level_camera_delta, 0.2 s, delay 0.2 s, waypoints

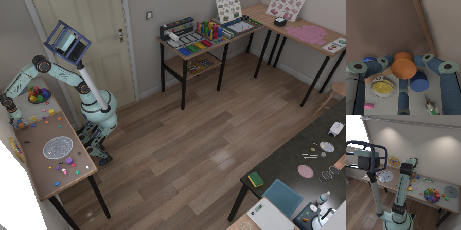R -1149 1368 1225, -1 100 -1, -94 0 35, 38, tips 0 -27 146, 24 14 146, -22 13 146. Base. Camera 1411, 1 71 70, 100 -1 0

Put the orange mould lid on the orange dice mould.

R483468575500500500486t500505498i494497498m506496498 B501500500
